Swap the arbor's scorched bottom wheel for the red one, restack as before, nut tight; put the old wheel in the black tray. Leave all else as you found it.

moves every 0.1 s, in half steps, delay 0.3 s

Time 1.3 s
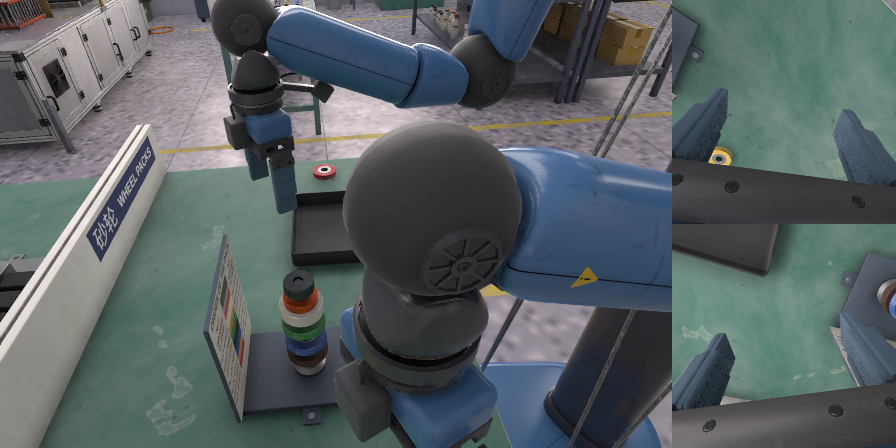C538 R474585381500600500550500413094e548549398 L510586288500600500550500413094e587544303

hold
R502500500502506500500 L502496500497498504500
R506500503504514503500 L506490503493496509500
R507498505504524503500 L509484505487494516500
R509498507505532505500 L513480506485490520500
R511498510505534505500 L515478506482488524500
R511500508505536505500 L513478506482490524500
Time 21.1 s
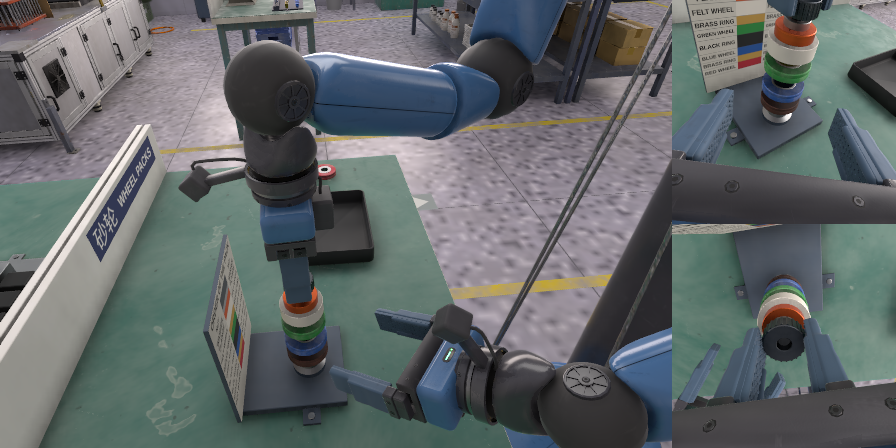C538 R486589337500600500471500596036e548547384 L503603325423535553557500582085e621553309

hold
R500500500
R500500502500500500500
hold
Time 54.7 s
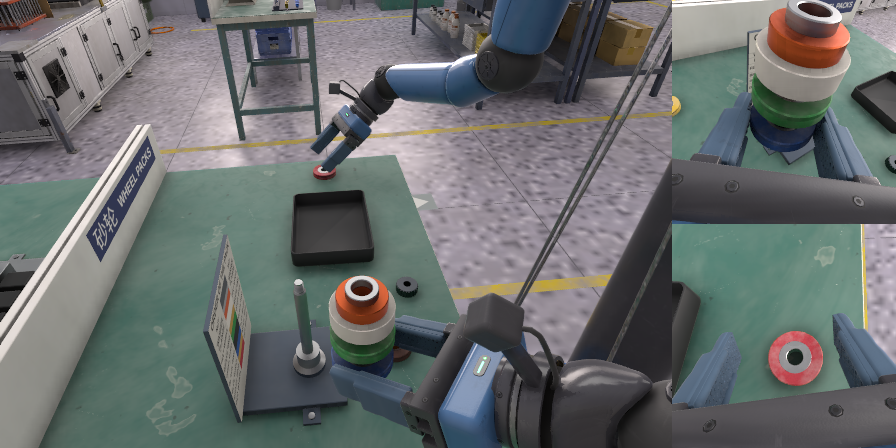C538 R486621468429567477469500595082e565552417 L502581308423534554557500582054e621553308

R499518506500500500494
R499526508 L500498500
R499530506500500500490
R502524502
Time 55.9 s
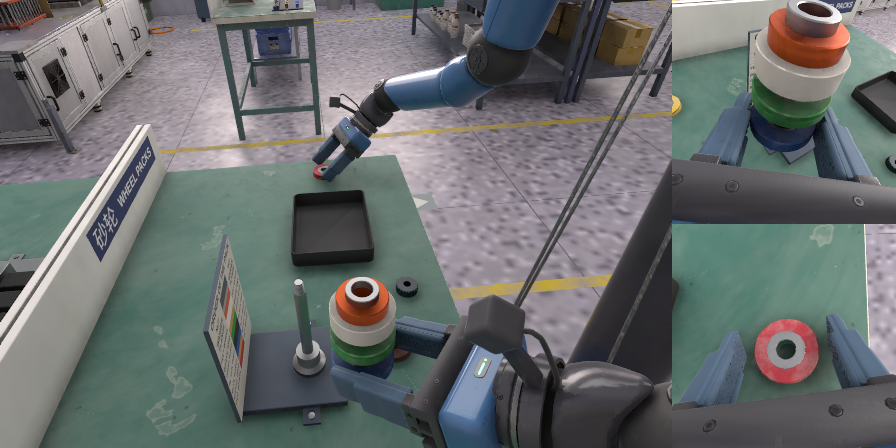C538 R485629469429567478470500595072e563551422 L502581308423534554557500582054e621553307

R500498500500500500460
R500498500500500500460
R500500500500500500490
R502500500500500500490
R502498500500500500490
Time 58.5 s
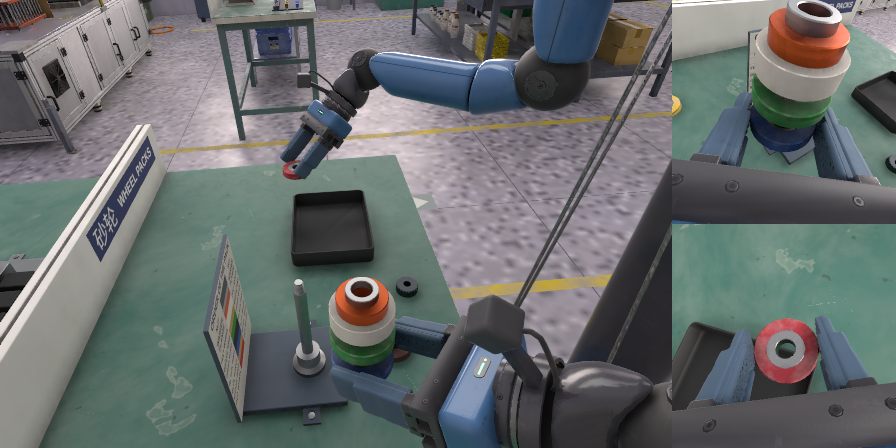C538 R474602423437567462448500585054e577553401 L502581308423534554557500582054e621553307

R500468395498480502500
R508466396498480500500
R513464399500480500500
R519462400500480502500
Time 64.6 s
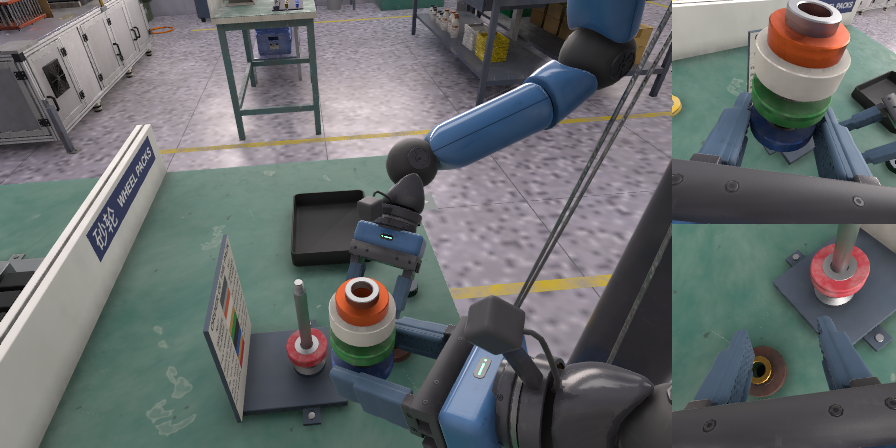C538 R511617344469567433409500542057e597549414 L502581308423534554557500582054e621553307

R504500499500498500497
hold
hold
hold
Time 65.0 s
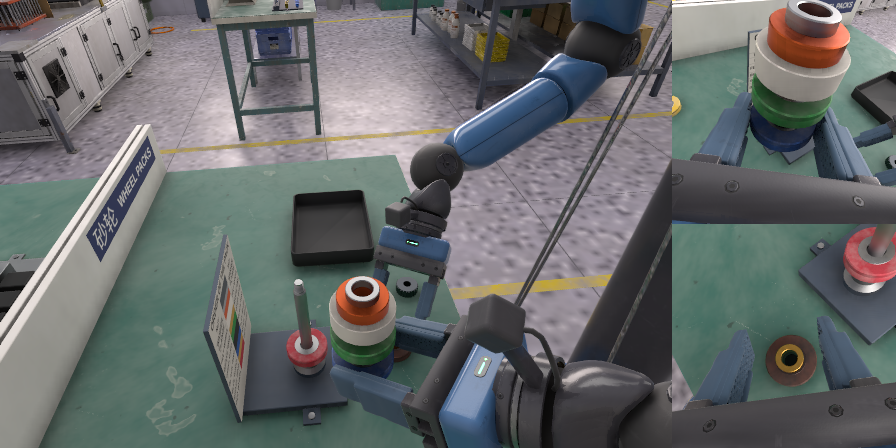C538 R515618343469567433409500542057e599548417 L502581308423534554557500582054e621553307

hold
hold
hold
R500508500
R502516500500500500495
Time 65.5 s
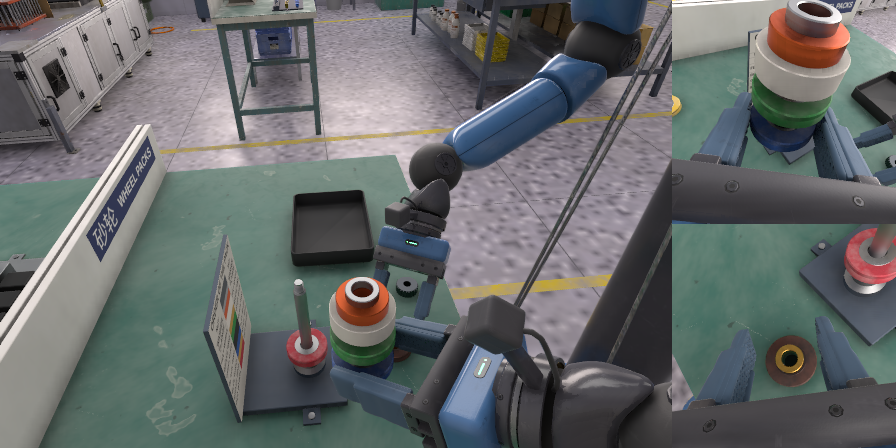C538 R515618343469567433409500542054e599549417 L502581308423534554557500582054e621553307

R502524502
R502528502500500500491
R502524502
R502516500
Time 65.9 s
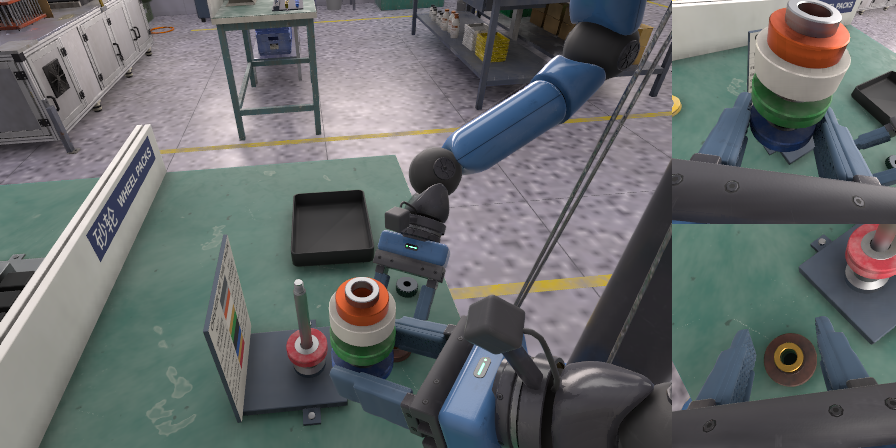C538 R515621343469567433409500542054e598549417 L502581308423534554557500582054e621553307

R502510500
hold
R500500500
R500498500500500502460
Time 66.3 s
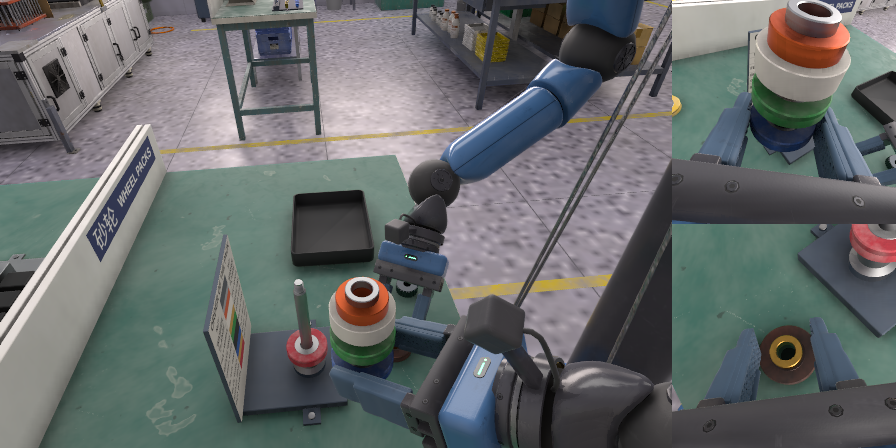C538 R516625343469567433409500542045e597549416 L502581308423534554557500582054e621553307

R500498500500500502460
R500500500500500500460
R500500500500500500464
hold
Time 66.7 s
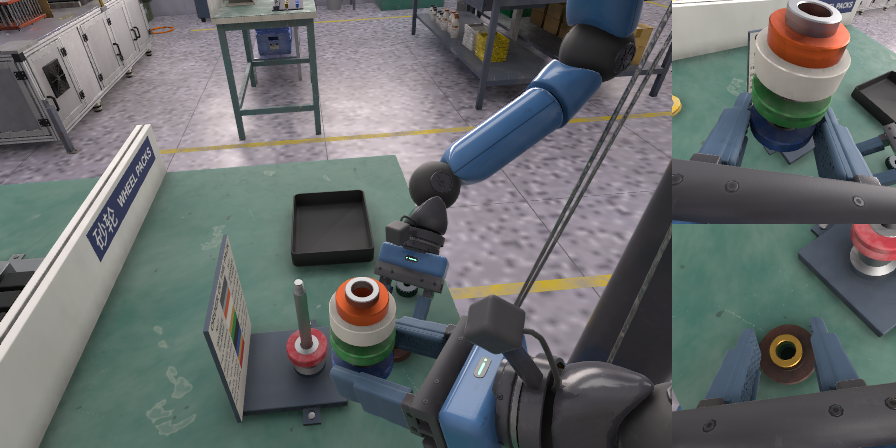C538 R516625343469567433409500542036e597549416 L502581308423534554557500582054e621553307

hold
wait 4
R500488500
R500474500
R498450500
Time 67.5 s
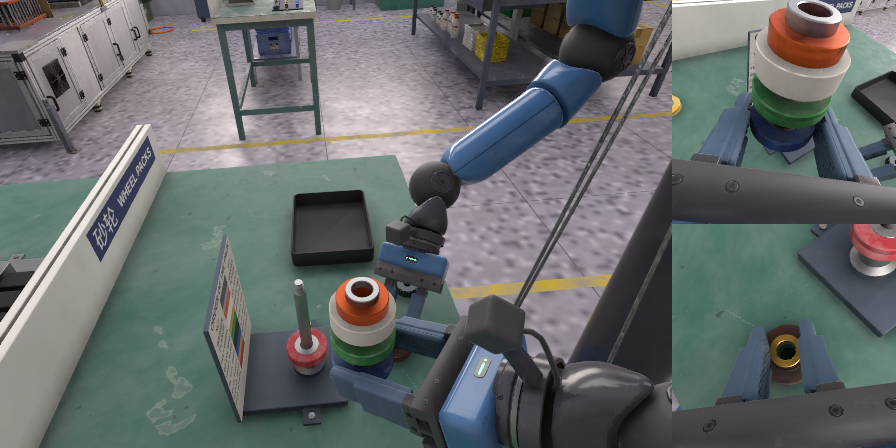C538 R515625343469567433409500542028e597549416 L502581308423534554557500582054e621553307

R498430500
R492414499
R486404496
R483402495
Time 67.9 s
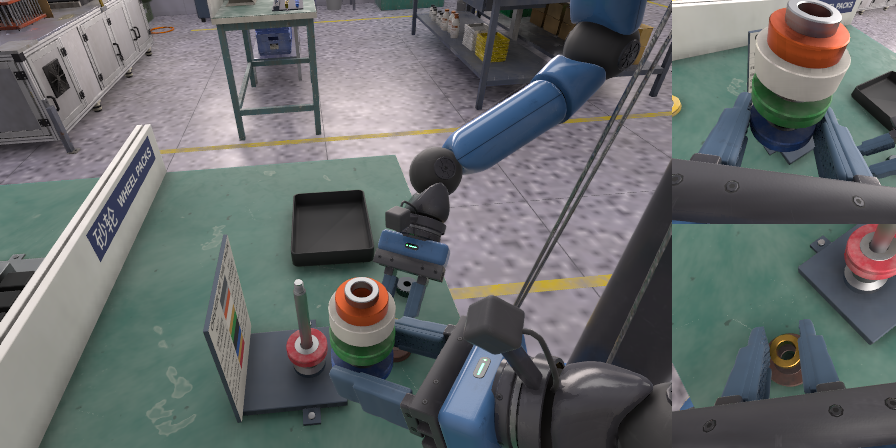C538 R515615343469567433409499542028e600548418 L502581308423534554557500582054e621553307

R479404493
R467410489
R451420487
R432442482
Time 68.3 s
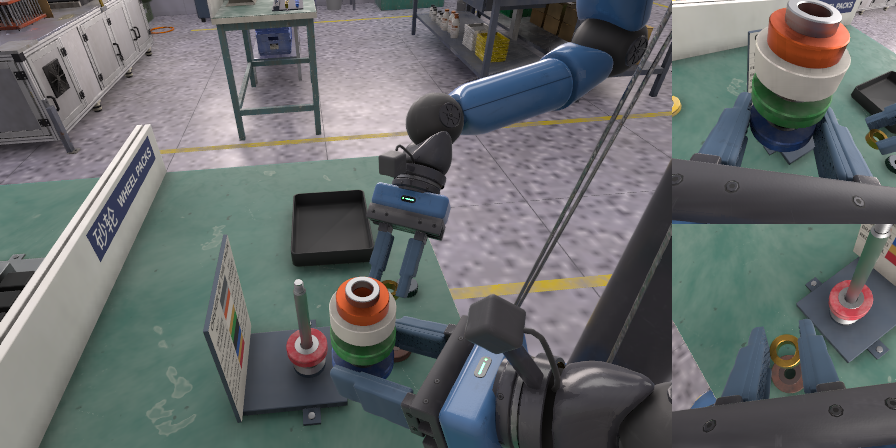C538 R511594342469567433409499542028e601548418 L502581308423534554557500582054e621553307

R418466478
R416486477
R426500481
R447508488
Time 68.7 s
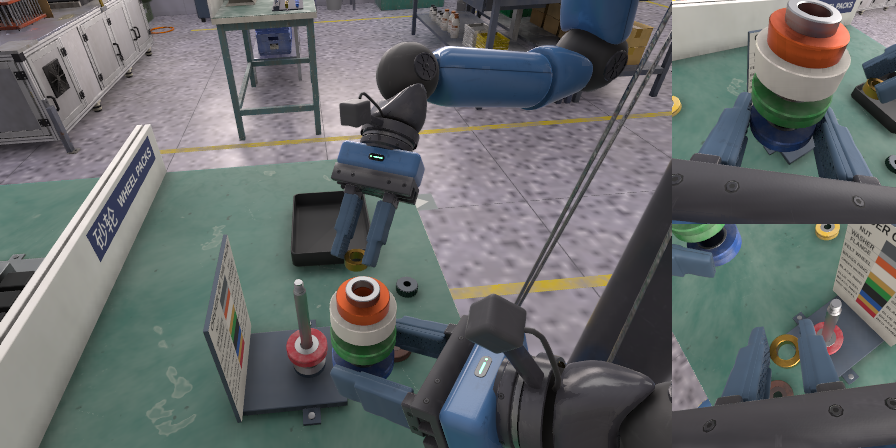C538 R497581338469567433409500542028e588552410 L503581308423534554557500582054e621553308

R471510494
R490504499
hold
R502498500
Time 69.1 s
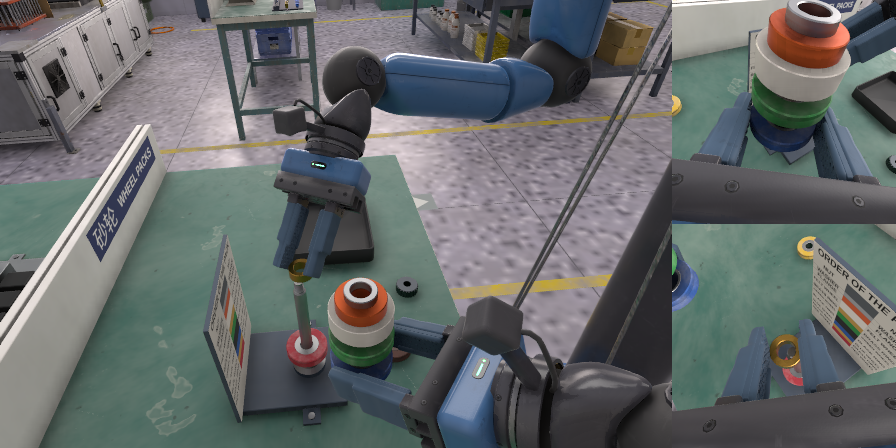C538 R485583335469567433409500542028e577553405 L502581308423534554557500582054e621553307

hold
hold
hold
R502508500
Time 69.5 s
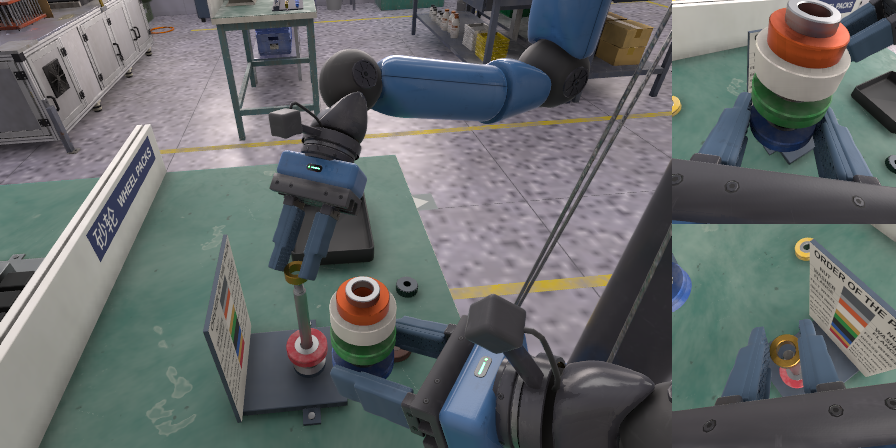C538 R485583335469567433409499542028e576553405 L502581308423534554557500582054e621553308

R502518500
R502526500
R500532500
R500542500
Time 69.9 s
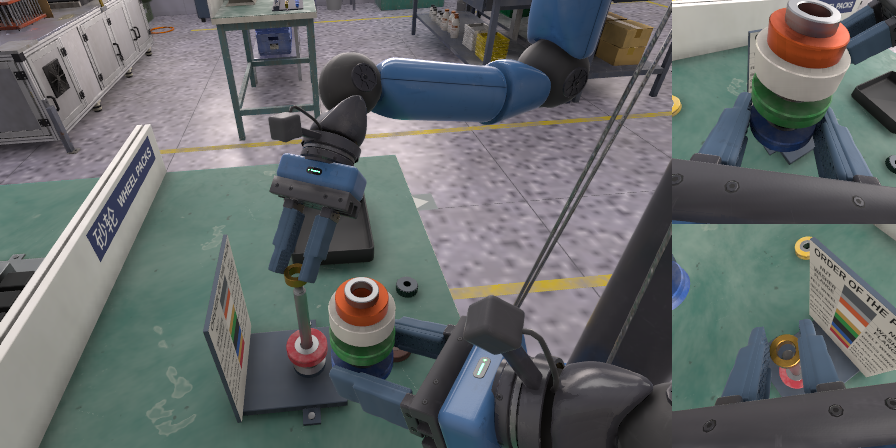C538 R485585335469567433409500542028e577553405 L502581308423534554557500582054e621553307

R500552500
R500566500
R500576500
R500576500
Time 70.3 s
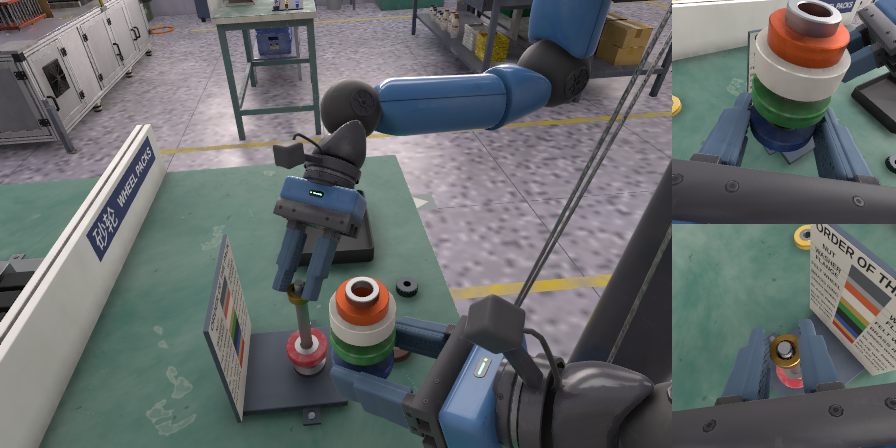C538 R485594335469567433409500542028e577553405 L502581308423534554557500582054e621553308

R500568500
R502548500
R502528500
R500514502
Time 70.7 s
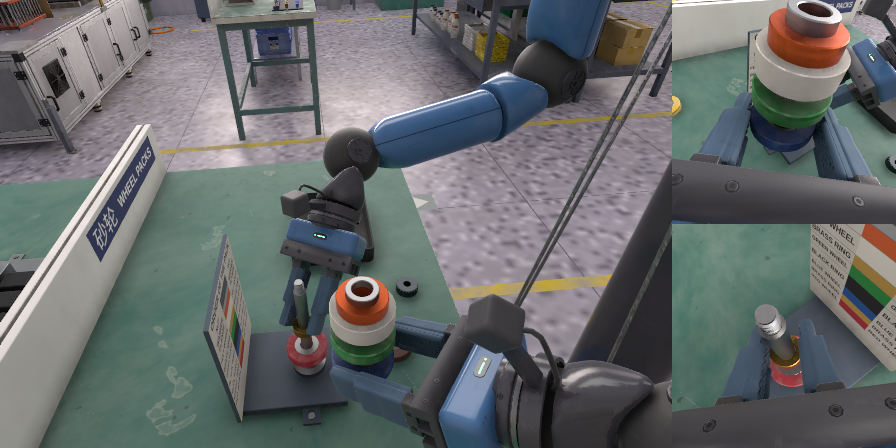C538 R485610335469567433409500542028e575553404 L502581308423534554557500582054e621553308

R500506500500500500521
R500502500
R502502500
hold
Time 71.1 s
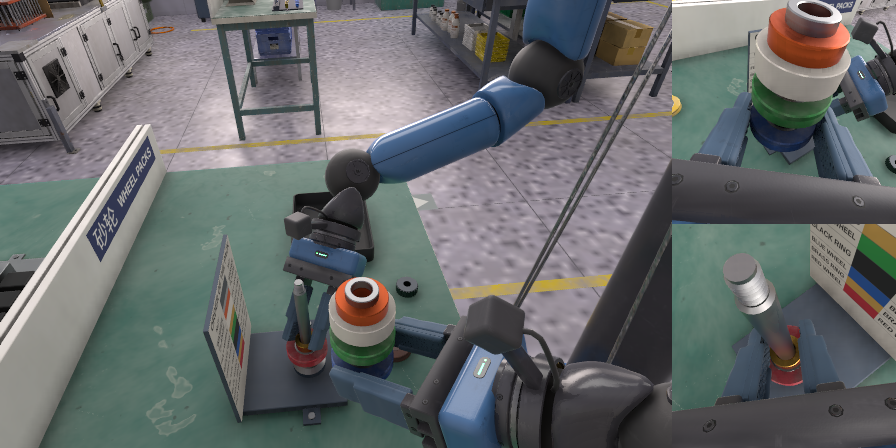C538 R485615335469567433409499542028e574553404 L502581308423534554557500582054e621553307

hold
hold
hold
hold
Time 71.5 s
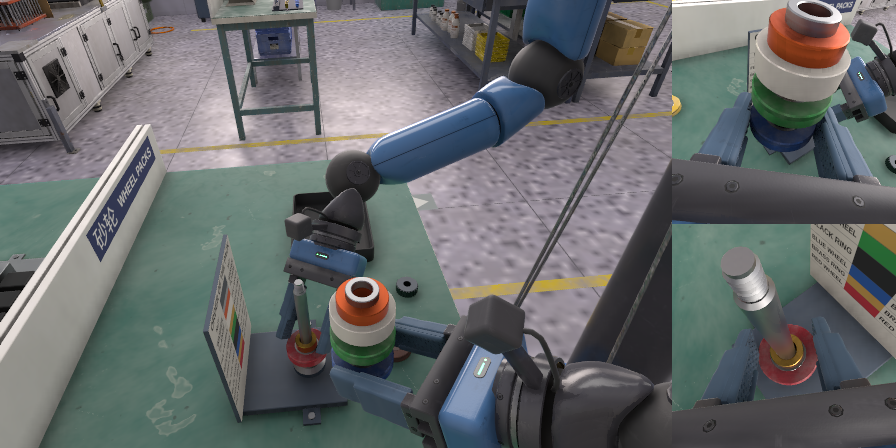C538 R485615335469567433409500542049e574553404 L502581308423534554557500582054e621553307

hold
R504498511
R512494526
R525492546500500498500
R535492564502496498500
R543496563511488496500
R547502550519480493503
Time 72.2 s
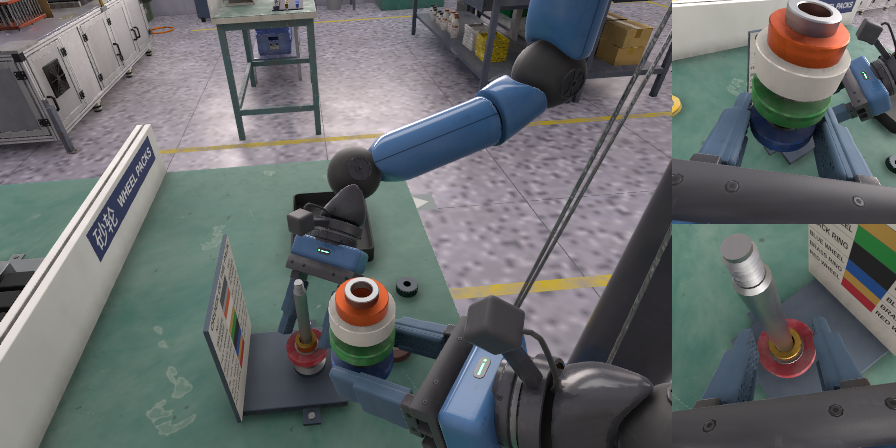C538 R487614338469567433409500542049e579553405 L502581308423534554557500582054e621553307

R543508537524476491500 L497498506
R540514528524474491505 L492498513
R539514526525472494500 L484498528
R539512526525472496506 L478498539
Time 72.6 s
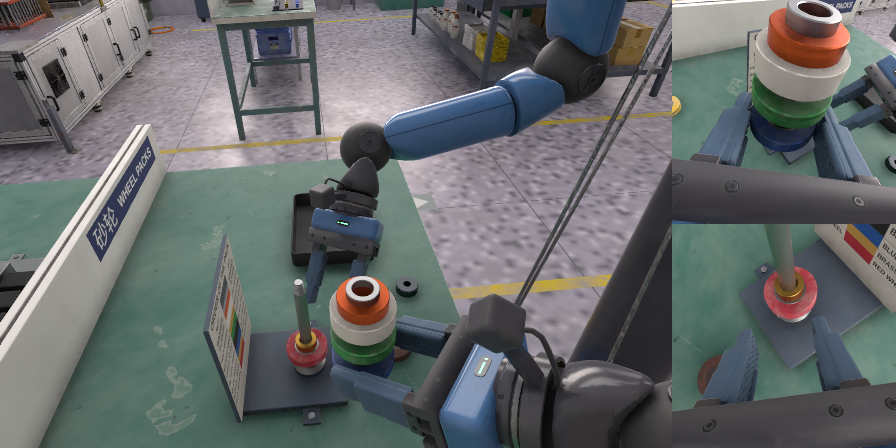C538 R496614351478574437405500532049e584552406 L503581308423534554557500582054e621553308

R539512526525474496500 L472498552
R538510528527474498500 L466496562
R536510528527474498500 L466496564
R535510525524474500503 L466498564
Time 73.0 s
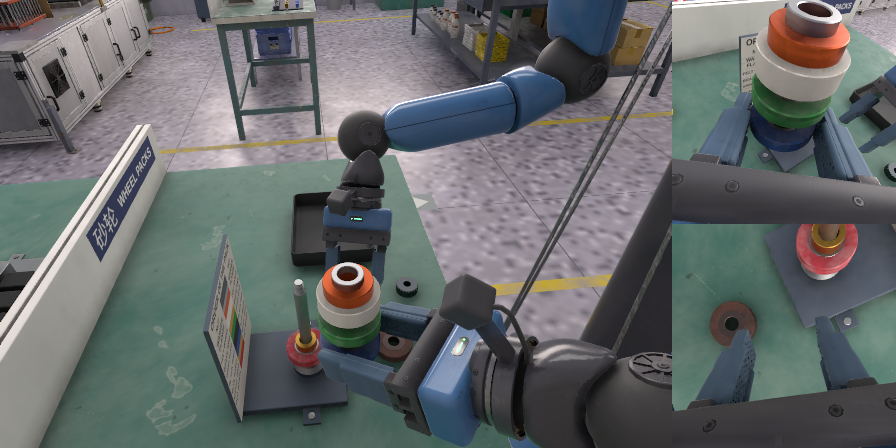C538 R504617357494586449401500512055e585552407 L498581315423535554557500582054e619553308

R535510525524474502500 L466498562
R536510528526474502500 L467498556
R534508527526474504500 L475502543
R534508527523474506503 L483506532
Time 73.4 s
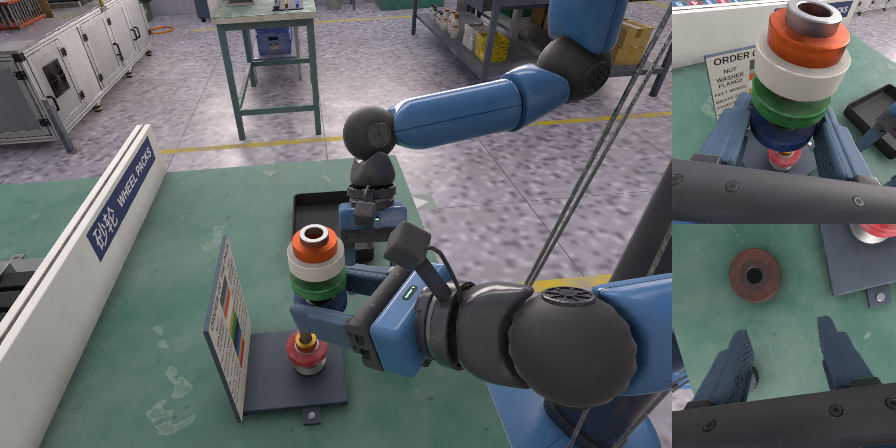C538 R512619363502594466400500492058e586552408 L490581329423534554557500582054e614552308

R534510527523474506500 L493510517
R532510527523474506500 L499510506
R527506522521478507500 L502508500
R522504517515482506500
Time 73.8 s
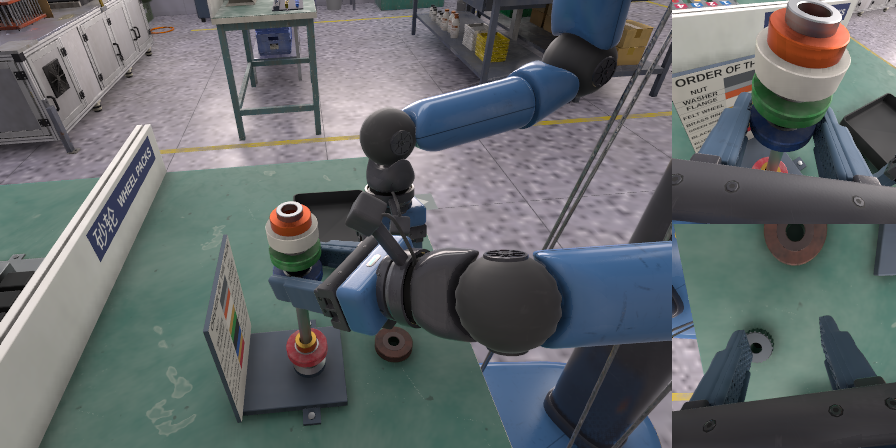C538 R520621369504599485404500472061e590551412 L485582338423534554557500582054e609551309

R511502510508480503500
R504500503502470500500 L500498500
R500500500500440500500
R500500500500408500500
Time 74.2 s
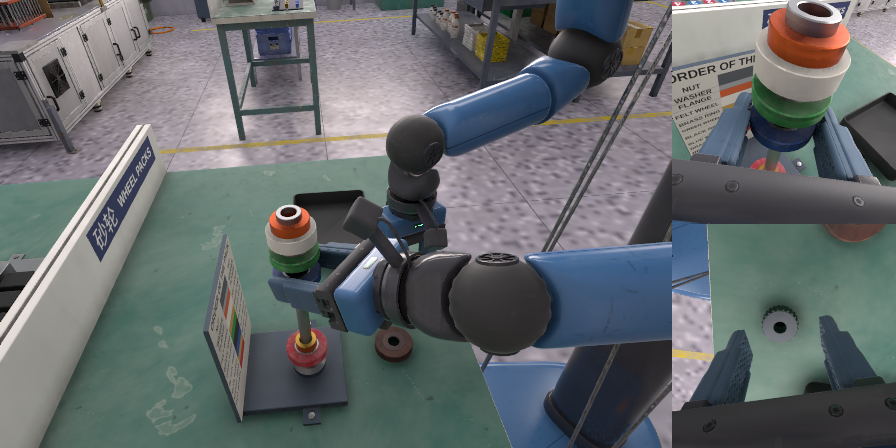C538 R525623374500600499410500457061e592551415 L485584338423534554557500582054e609551309

R500500500500394500500
R502500498500392500500
R502498500500390500500
R500498500500390500500
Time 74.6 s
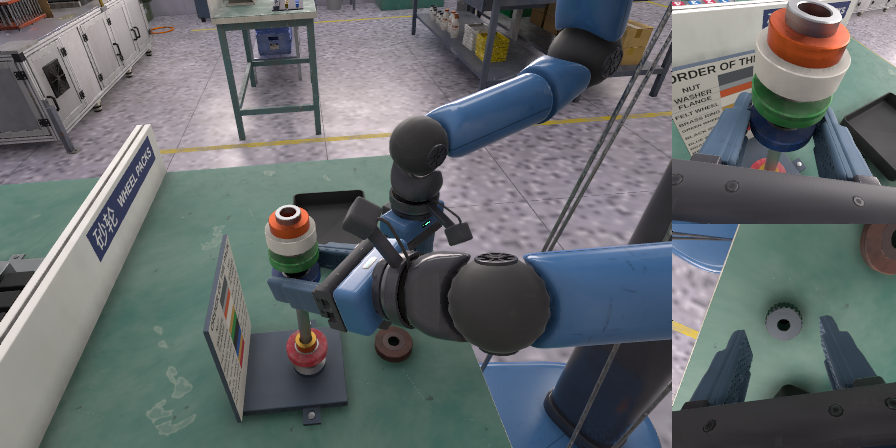C538 R525623374500600500444500417061e592551415 L485584338423534554557500582054e609551309

R500500500500390500500
R500500500500390500500
R500500500500392500500
R500498500500390500500
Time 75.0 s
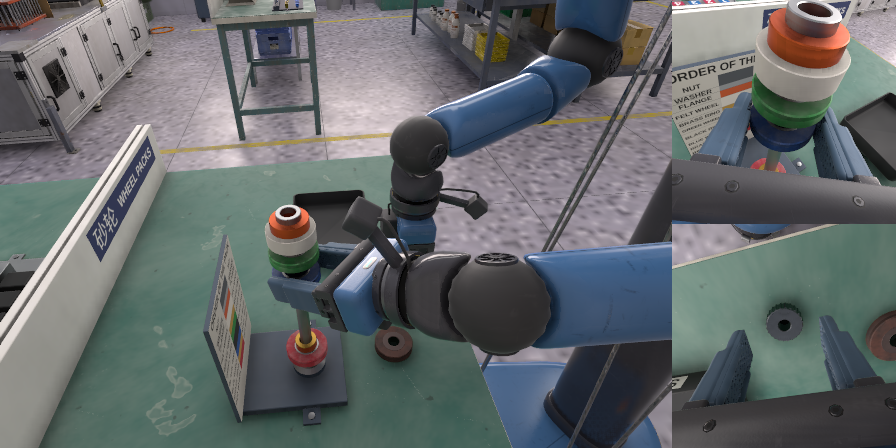C538 R525623374500600500524500403061e592551415 L485584338423534554557500582054e609551309

R502498500500390500500
R502500500500390500500
R500500500500390500500
R500498500500390500500
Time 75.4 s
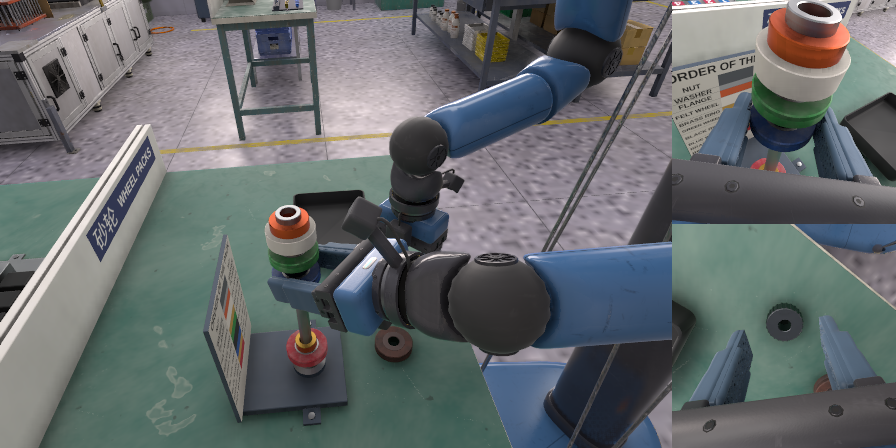C538 R525623374500600500588500453061e592551415 L485584338423534554557500582054e609551309

R500498500500390500500
R502500500500396500500
R502500500500426500500
R500500500500460500500
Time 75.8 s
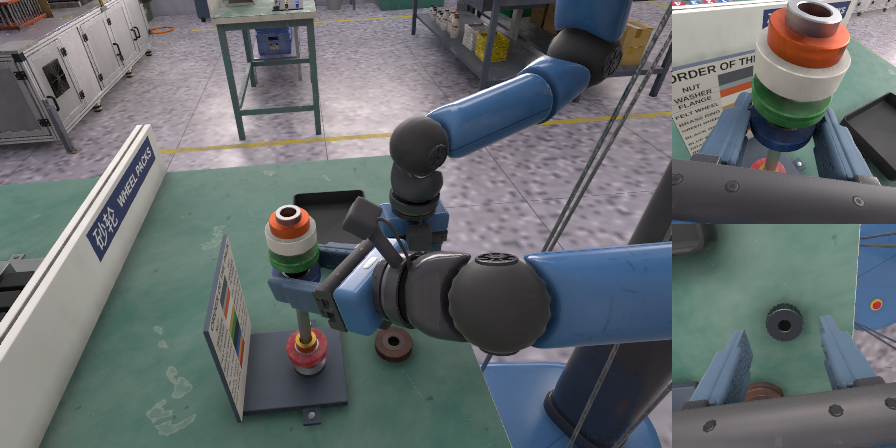C538 R525623374500600500594500534061e592551415 L485584338423534554557500582054e609551309

R500500500500484500500
hold
hold
R500508502 L502504500
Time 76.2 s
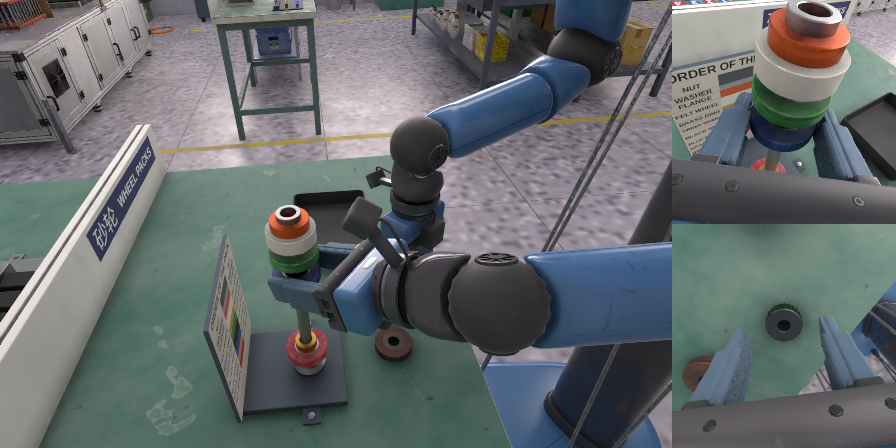C538 R525623373500600500568500573061e592551415 L485584338423534554557500582054e609551309

R500518502500500500495 L502514500
R500526500 L500522500
R500528500500500500491 L500526500
R500524500 L500530500
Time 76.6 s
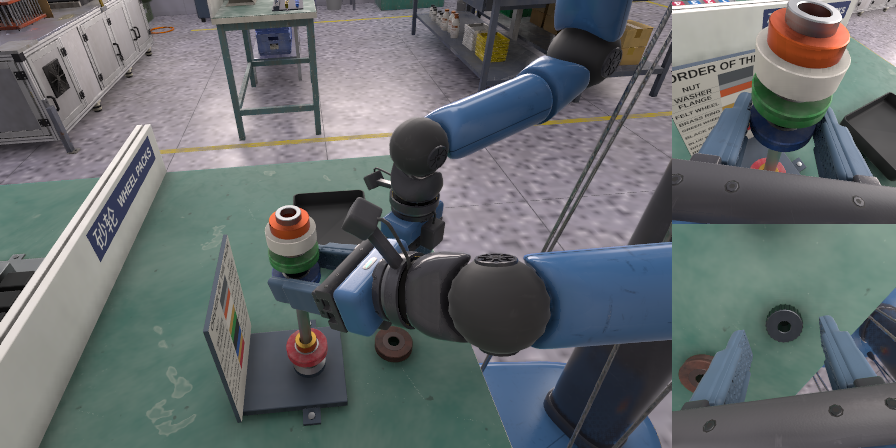C538 R525624374500600500568500573061e591551415 L485585338423534554557500582054e609551309

R500518500 L500532500
R500510500 L500530498
R502504500500500500460 L502530498
R502500500500500502460 L502530500
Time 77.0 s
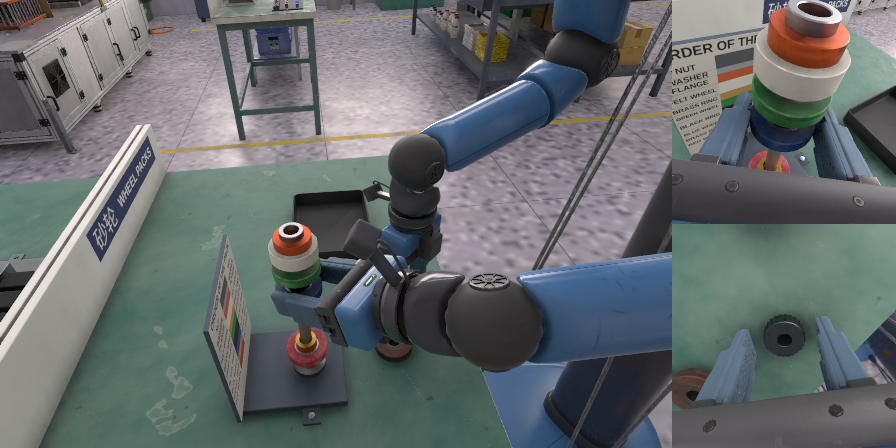C538 R525630374500600500568499574052e590551414 L485592338423534554557500582054e607551309

R500500500500500502462 L500532500
L500532500
R500500500 L500530500
L502530500
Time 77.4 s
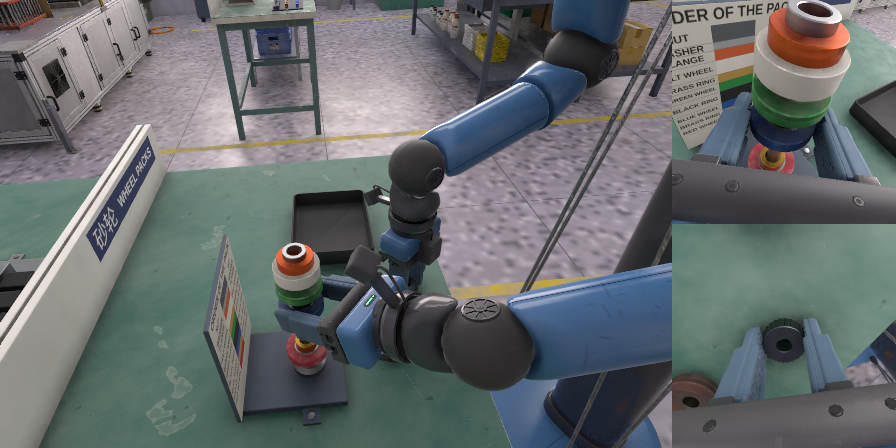C538 R525631374500600500568500574035e591551414 L485599338423534554557500582054e605550309

L502530500
L500530500
L500528498
L502522498
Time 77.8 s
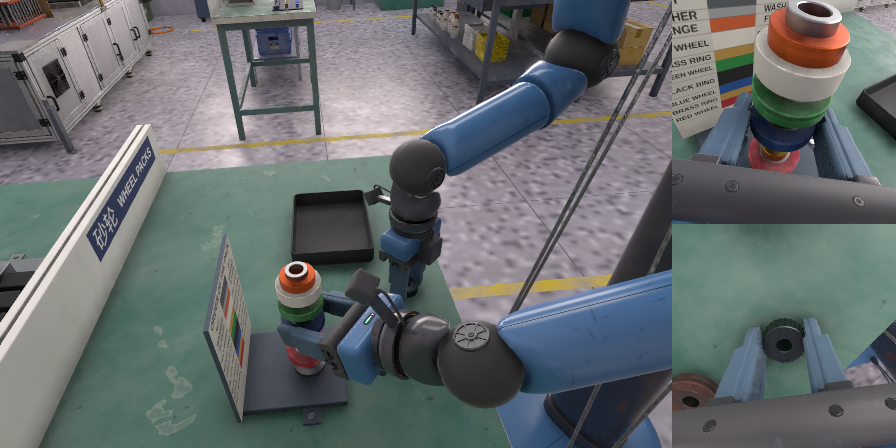C538 R525631374500600500568500574035e591551414 L485606338423534554557500582054e601549309

L500514500
L500508500
L500504500500500500522
L500502500
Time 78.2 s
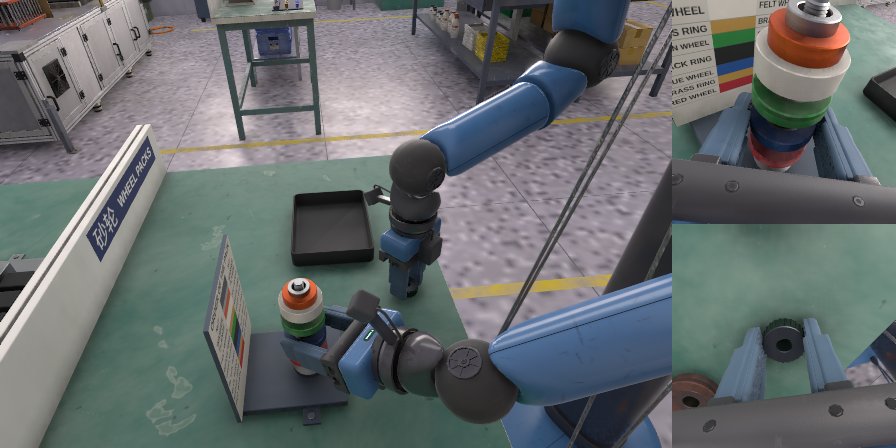C538 R525631374500600500568500574035e591551414 L485612338423534554557500582054e597548309

hold
hold
hold
hold
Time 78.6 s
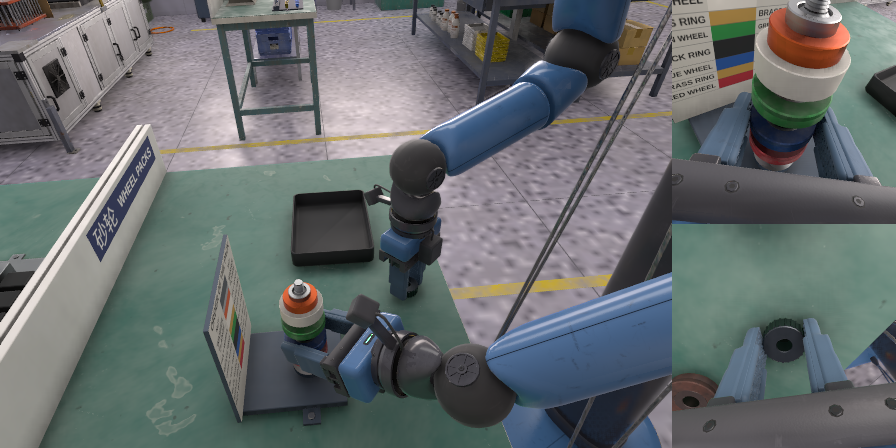C538 R525631374500600500568500574035e591551414 L485613338423534554557500582068e596548309

hold
hold
R500488500 L509500493
R500472498 L520498487
R493448493500494500500 L538496473
